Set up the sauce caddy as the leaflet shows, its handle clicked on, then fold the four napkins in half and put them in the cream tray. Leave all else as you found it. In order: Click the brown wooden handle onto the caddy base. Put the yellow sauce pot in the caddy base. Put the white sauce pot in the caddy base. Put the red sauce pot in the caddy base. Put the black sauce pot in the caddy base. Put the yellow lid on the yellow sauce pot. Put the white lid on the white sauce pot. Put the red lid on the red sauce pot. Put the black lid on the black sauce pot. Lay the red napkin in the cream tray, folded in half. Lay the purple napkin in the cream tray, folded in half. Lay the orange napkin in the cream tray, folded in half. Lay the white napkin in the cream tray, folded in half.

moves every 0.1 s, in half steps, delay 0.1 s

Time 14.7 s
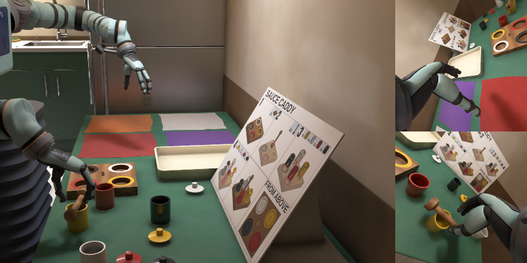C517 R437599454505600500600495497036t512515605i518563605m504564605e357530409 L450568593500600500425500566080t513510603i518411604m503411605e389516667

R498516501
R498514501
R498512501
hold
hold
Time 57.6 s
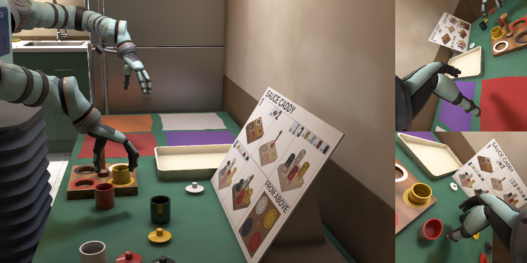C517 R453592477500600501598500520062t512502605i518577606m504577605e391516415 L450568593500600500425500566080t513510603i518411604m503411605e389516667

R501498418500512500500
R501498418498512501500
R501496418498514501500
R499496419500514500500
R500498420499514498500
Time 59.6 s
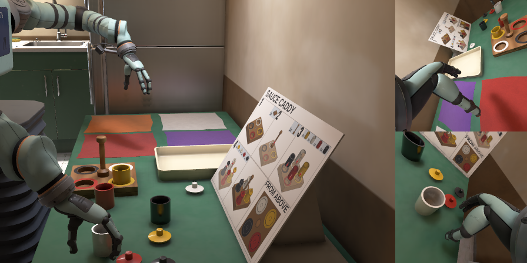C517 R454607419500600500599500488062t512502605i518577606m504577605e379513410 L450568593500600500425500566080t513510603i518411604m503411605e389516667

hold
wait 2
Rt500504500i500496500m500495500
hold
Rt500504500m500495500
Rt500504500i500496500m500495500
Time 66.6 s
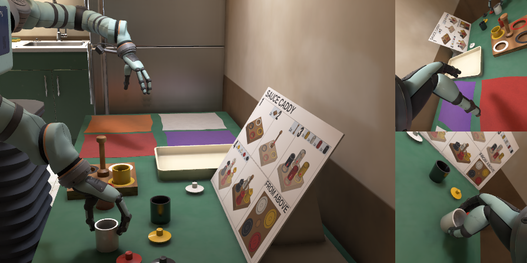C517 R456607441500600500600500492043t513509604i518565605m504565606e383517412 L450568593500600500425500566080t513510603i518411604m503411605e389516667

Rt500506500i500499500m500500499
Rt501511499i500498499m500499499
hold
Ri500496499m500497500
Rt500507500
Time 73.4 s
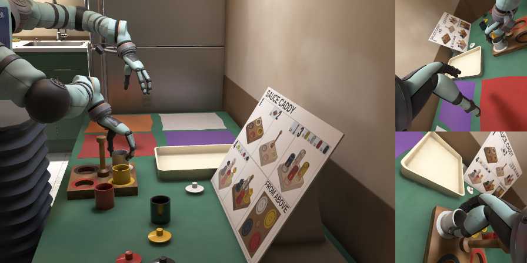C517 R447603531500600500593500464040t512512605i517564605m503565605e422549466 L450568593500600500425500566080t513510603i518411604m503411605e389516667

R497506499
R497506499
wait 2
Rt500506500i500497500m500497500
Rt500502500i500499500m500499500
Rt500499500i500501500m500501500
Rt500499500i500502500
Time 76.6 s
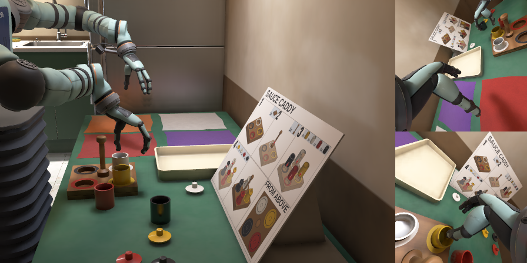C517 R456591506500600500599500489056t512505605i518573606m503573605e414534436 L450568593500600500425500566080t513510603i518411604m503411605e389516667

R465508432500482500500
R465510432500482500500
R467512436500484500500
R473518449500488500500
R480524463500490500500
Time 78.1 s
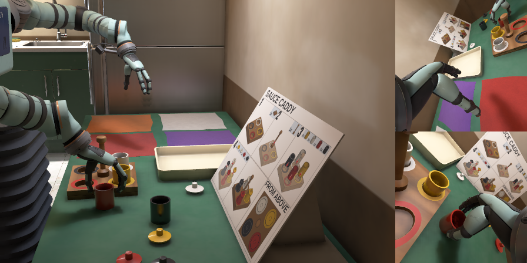C517 R445607485500600501600500507056t512505605i518573606m503573605e396531420 L450568593500600500425500566080t513510603i518411604m503411605e389516667

hold
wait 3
R499498503
hold
hold
hold
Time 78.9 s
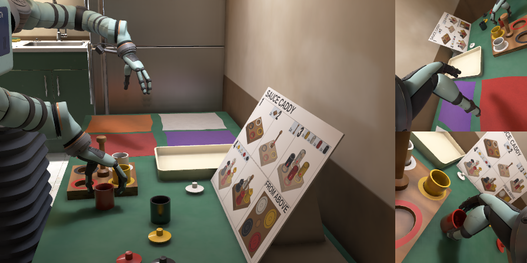C517 R446607485500600501600500507056t512505605i518573606m503573605e396531421 L450568593500600500425500566080t513510603i518411604m503411605e389516667

Rt500504500i500496500m500495500
hold
Rm500495500
Rt500504500i500496500m500495500
Rt500504500i500496500m500495500
Ri500496500m500495500
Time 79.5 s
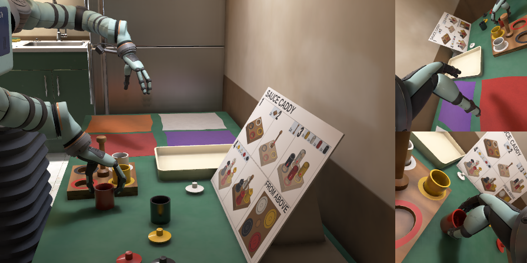C517 R446607485500600501600500507044t512510605i518567606m503565605e396531421 L450568593500600500425500566080t513510603i518411604m503411605e389516667

Rt500499500i500495500m500495500
Ri500495500m500501500
Ri500494500m500501500
Rt500501500i500499500m500499500
Rt501506499i500497499m500497499
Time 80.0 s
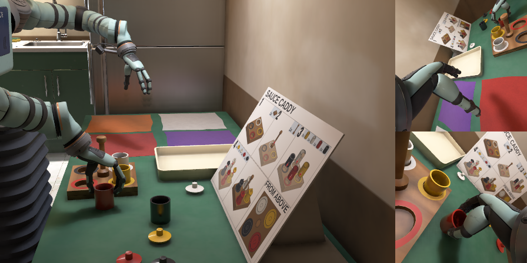C517 R446607485500600501600500507043t512508605i518563606m503565605e396531421 L450568593500600500425500566080t513510603i518411604m503411605e389516667

Rt501509499i500496499m500496499
hold
Ri500495500m500496500
Ri500495499
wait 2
R497490499
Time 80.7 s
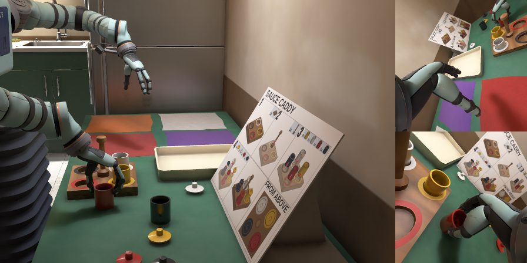C517 R446607485500600501600500507040t513510604i518562605m503563606e396531421 L450568593500600500425500566080t513510603i518411604m503411605e389516667

R497484499
R498476501
R498470501
R496464502
R495462504
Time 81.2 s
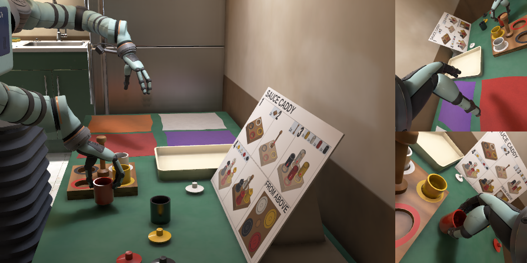C517 R445601485500600501600500507040t513509604i518562605m503563606e396528419 L450568593500600500425500566080t513510603i518411604m503411605e389516667

R490466511
R483476519
R474486525500502500500
R471492532
R468496535500502500500
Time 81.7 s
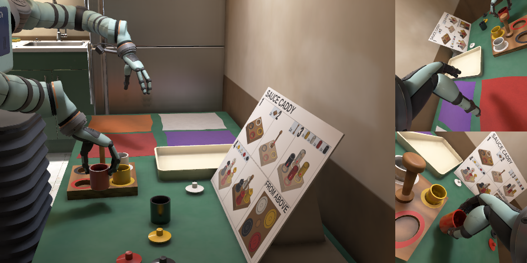C517 R441596490500600501600500507040t513509604i518562605m503563606e397529421 L450568593500600500425500566080t513510603i518411604m503411605e389516667

R468498535500504500500e517528521
R468498535
R468498535500502500500
R469498533500502500500
R472500529498502501500
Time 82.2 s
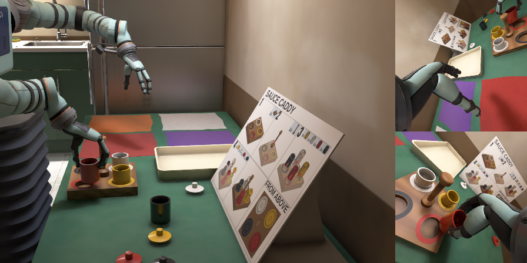C517 R433596500500600501600500504040t513509604i518562605m503563606e401538426 L450568593500600500425500566080t513510603i518411604m503411605e389516667

R479506521
R486510513500502500500
R492512506
R496510502
hold
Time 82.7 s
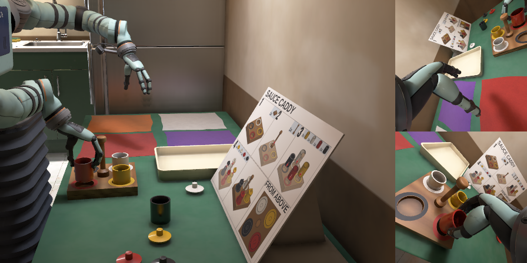C517 R429599504500600500600500503040t513509604i518562605m503563606e401543430 L450568593500600500425500566080t513510603i518411604m503411605e389516667

Rt499508500m501497499
hold
hold
R497498499497500499500
R497500499496500500500
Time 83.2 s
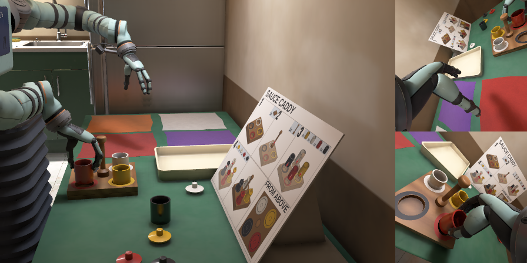C517 R429599504500600499600500503041t512509605i518562605m504563605e401544430 L450568593500600500425500566080t513510603i518411604m503411605e389516667

R496500502496500500500
R498500501495500498500
R497502499
R497504499
R498506501t502508500
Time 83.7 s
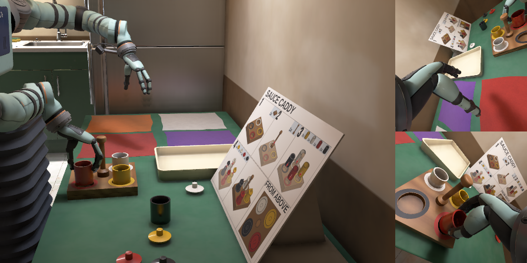C517 R429600504500600496600500503041t512509605i518562605m504563605e401545431 L450568593500600500425500566080t513510603i518411604m503411605e389516667

R498506501
R497504499
R497506499
R497506499
R497506499e505498502
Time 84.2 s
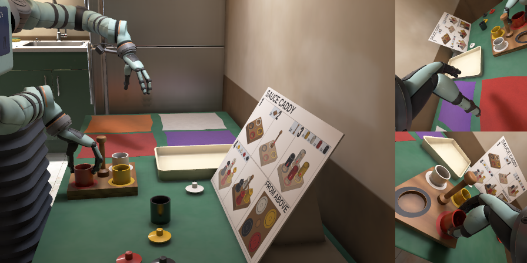C517 R429603504500600496600500503041t513509605i518562605m504563605e401547432 L450568593500600500425500566080t513510603i518411604m503411605e389516667

R499506498
R500504500
hold
hold
Rt500506499i500497500
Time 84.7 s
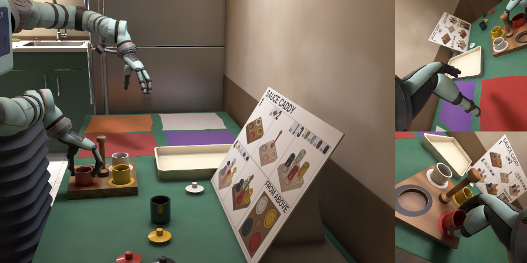C517 R429604504500600496600500503040t513509605i518562605m504563605e401546432 L450568593500600500425500566080t513510603i518411604m503411605e389516667

R497498499t500502500i500499500m500499500
R497496499t500499500i500501500m500501500
Rt500498500i500501500m500501500
R497488499t500498500i500502500m500502500
R497478499t500497500i500502500m500503500
R500464500t500495500i500507500m500507500
R502456499t500496500i500509500m500509500
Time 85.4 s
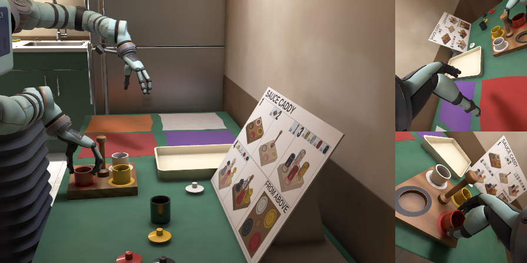C517 R429600504501600496600500503048t513506605i518566605m504567606e402545431 L450568593500600500425500566080t513510603i518411604m503411605e389516667

R513458490t500499500
R526466481500498500500
R543480469500496500500
R556494460503494501500
R563496456503494501500t500501500e493446472
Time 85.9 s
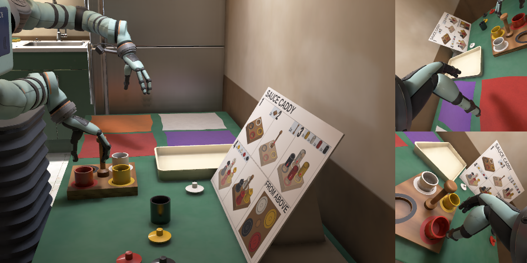C517 R438593498500600497600500506057t513504605i518573605m504574606e402534425 L450568593500600500425500566080t513510603i518411604m503411605e389516667

R563498455502494499500e494452478
R563498455502496499500
R563498455502496499500
R561498456502494499500
R561498456502494499500
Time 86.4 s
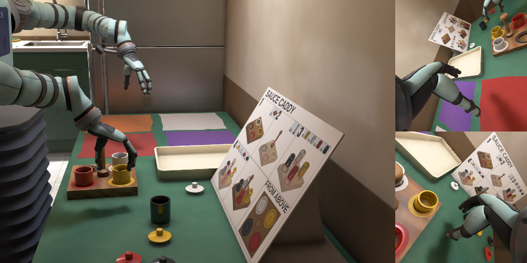C517 R456594485500600498599500511056t513505605i518573605m504574606e400524421 L450568593500600500425500566080t513510603i518411604m503411605e389516667

R563498456502496499500
R563498456502496499500
R562498457502494499500
R560498458501494497500
R549506463501496497500
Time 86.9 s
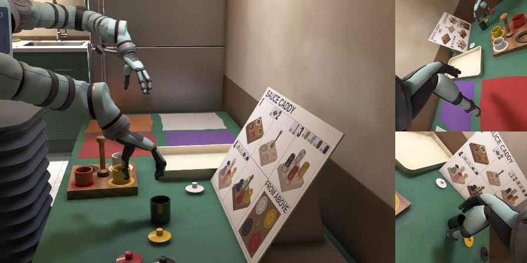C517 R473594474500600500599500516056t513505605i518573605m504574606e402521422 L450568593500600500425500566080t513510603i518411604m503411605e389516667

R534518475
R522524485500498500500
R511526490
R503522496
R497520499
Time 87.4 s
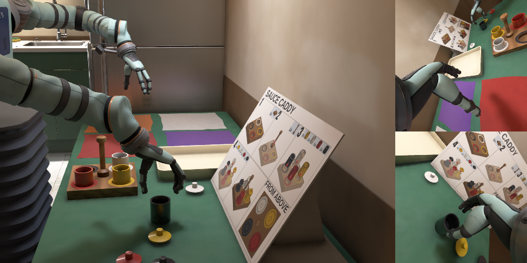C517 R480600469500600500598500518056t513505605i518573605m504574606e404524424 L450568593500600500425500566080t513510603i518411604m503411605e389516667

R496520502
R498518501
R498516501e506508508
R498514501
R498506501
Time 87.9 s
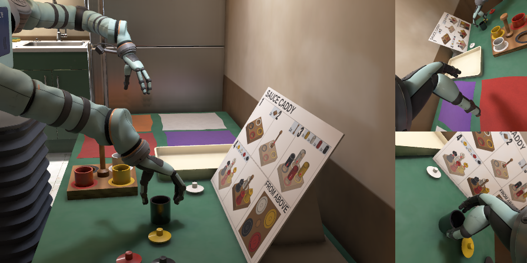C517 R480607469500600500598500518056t513505605i518573605m504574606e405527425 L450568593500600500425500566080t513510603i518411604m503411605e389516667

hold
hold
Rt500502500i500497500m500497500
Rt500504500i500495500m500495500
hold
R498498501t500503500i500495500m500495500
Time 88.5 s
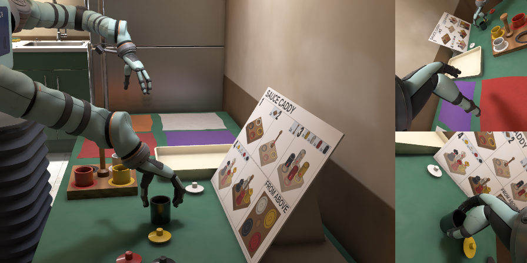C517 R480607469500600500598500518049t513508605i518569605m504570606e405528425 L450568593500600500425500566080t513510603i518411604m503411605e389516667

Rt500503500i500495500m500495500
Rt500503500i500495500m500495500
Rt500504500i500495500m500494500
Rt500499500i500495500m500494500
Rt500499500i500499500m500499500
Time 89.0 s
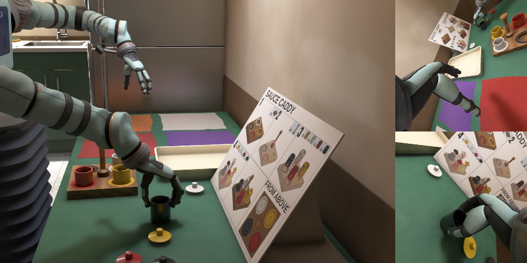C517 R480607469500600500598500518042t513509605i518563606m504563606e405528426 L450568593500600500425500566080t513510603i518411604m503411605e389516667

Rt500505499i499498499m500499499
Rt500509499i499498499
Rm500499499
Rt500508499i500495499m500496499
Ri500495500
hold
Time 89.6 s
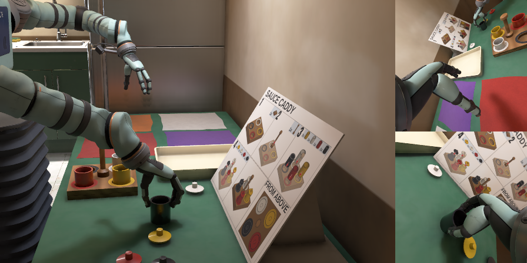C517 R480607469500600500598500518040t513511604i518563605m504564605e405528426 L450568593500600500425500566080t513510603i518411604m503411605e389516667

Rt500507500
R497490499
R497482499
R498472501
R498466501
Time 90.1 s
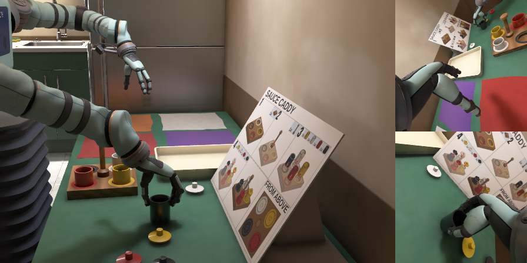C517 R480605469500600500598500518040t513510605i518563605m504564605e405526425 L450568593500600500425500566080t513510603i518411604m503411605e389516667

R498458501
R496450502
R495446504
R494448510
R492454520500498500500
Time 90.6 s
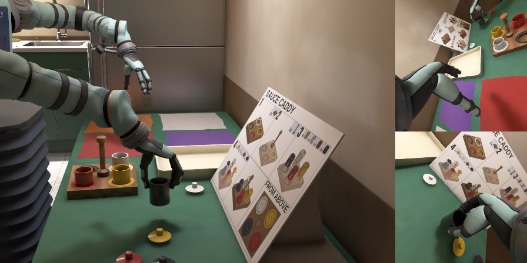C517 R480593469500600500598500518040t513510605i518563605m504564605e404518422 L450568593500600500425500566080t513510603i518411604m503411605e389516667

R488466530500496500500
R485478543500496500500
R483488552500494500500
R480494556500494500500
R477496558500494500500
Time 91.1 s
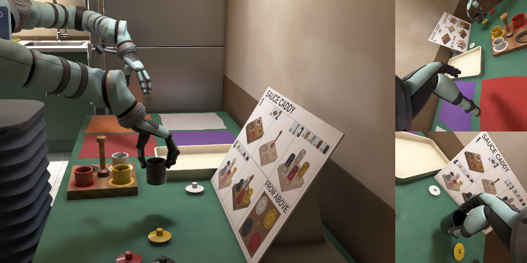C517 R477587480500600500598500522040t513510605i518563605m504564605e406518424 L450568593500600500425500566080t513510603i518411604m503411605e389516667

R477496560500494500500e522508518
R477498560503494501500
R479498559501492502500
R479496559500492500500
R477496560500494500500
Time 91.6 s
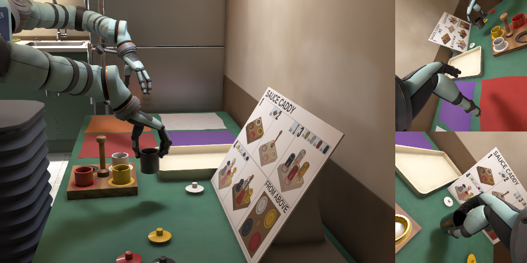C517 R471587498500600500596500528040t513510605i518563605m504564605e412522430 L450568593500600500425500566080t513510603i518411604m503411605e389516667

R477496560500494500500
R477496558500494500500
R477498558500494500500
R478498555502492499500
R475496554502492499500
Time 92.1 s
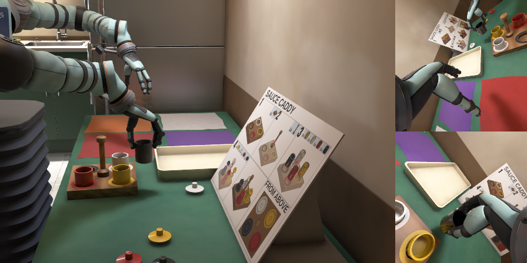C517 R466587513500600500594500533040t513510605i518563605m504564605e418527438 L450568593500600500425500566080t513510603i518411604m503411605e389516667

R470496552500490500500
R467496551500488500500
R463496549500486500500e516506528
R459496544500484500500e514504524
R455496541500482500500
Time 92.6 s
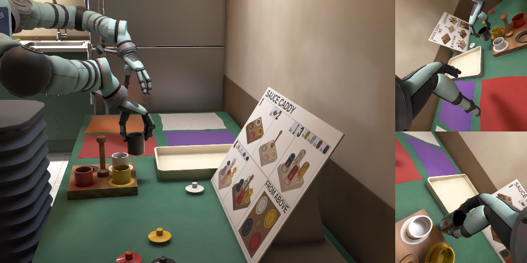C517 R456587529500600500589500546040t513510605i518563605m504564605e422530445 L450568593500600500425500566080t513510603i518411604m503411605e389516667

R454498538500482500500
R452498534500482500500
R450498526500482500500
R450496515503486501500
R450496502503490501500
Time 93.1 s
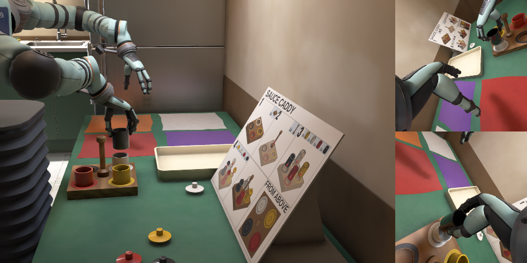C517 R443587537500600500581500559040t513510605i518563605m504564605e423533449 L450568593500600500425500566080t513510603i518411604m503411605e389516667

R450496488500492500500
R450498479
R449498471500498500500
R451500466e482498471
R457508470t499508499m500497500e481502474
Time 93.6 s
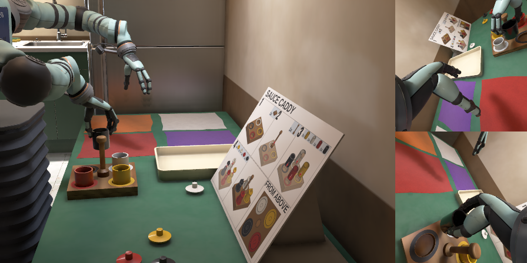C517 R429587532501600501578499563040t513510605i518563605m504564605e419534442 L450568593500600500425500566080t513510603i518411604m503411605e389516667

R466518474
R478528482
R488534493
R495534498
R499532498498500501500
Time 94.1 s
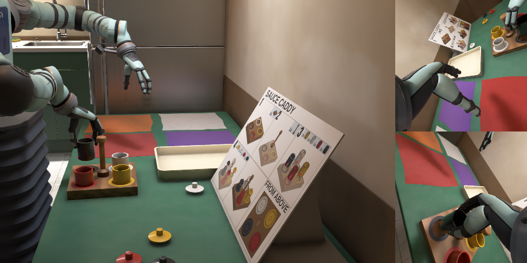C517 R424594528500600501578499563040t512511604i518563605m504564606e413540439 L450568593500600500425500566080t513510603i518411604m503411605e389516667

R497522499
R497514499
hold
hold
hold
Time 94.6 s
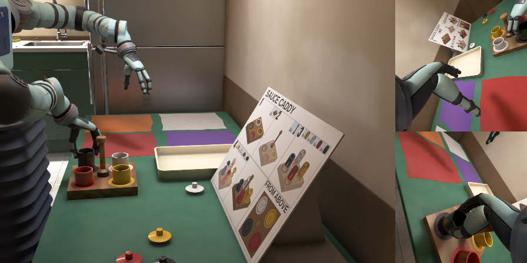C517 R424599528500600500578500563040t512511604i518563606m504564606e412542439 L450568593500600500425500566080t513510603i518411604m503411605e389516667

R497498499501500497500
R496500500
R496500500501500497500
R495500498t501507500
R496502497
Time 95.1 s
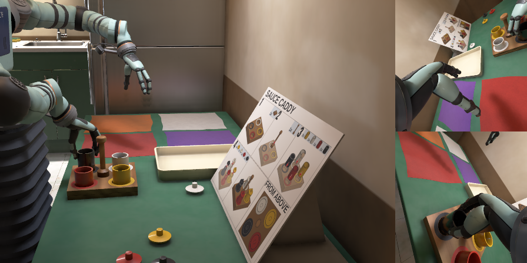C517 R424600528502600501578498563040t512510604i518563606m504564606e411543439 L450568593500600500425500566080t513510603i518411604m503411605e389516667

R497506499
R498506501
R500506500
R499508498
R497508499
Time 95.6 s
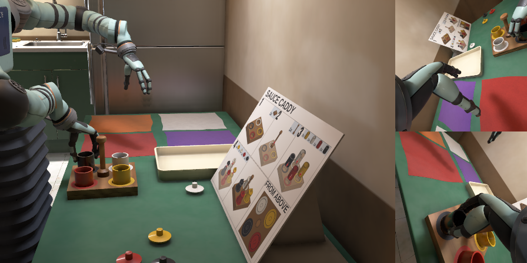C517 R424603528502600501578498563040t513510605i518563605m504564606e411545439 L450568593500600500425500566080t513510603i518411604m503411605e389516667

R497506499
R497506499
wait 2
Rt501506499i500497499m500498499
Rt500502500i500499500m500499500
R499496498t500499500i500501500m500501500
R499494498t500499500i500501500m500501500
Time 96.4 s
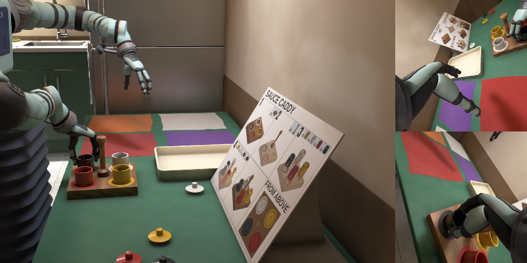C517 R424604528502600501578498563041t513510605i518563605m504564606e410545439 L450568593500600500425500566080t513510603i518411604m503411605e389516667

R498486501500498500500t500498500i500502500m500502500
R498476501500496500500t500497500i500503500m500503500
R497464499500494500500t500495500i500507500m500507500e516470497
R497452499500492500500i500508500m500507500
R500438500500490500500t500498500i500506500
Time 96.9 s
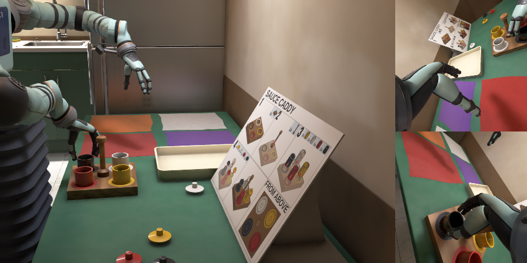C517 R424598528502600501576498565051t512506605i518568606m504569606e413540439 L450568593500600500425500566080t513510603i518411604m503411605e389516667

R499426498498490501500t500501500
R500422496499490503500
R506428488499490503500
R520446473
R532468456500502500500
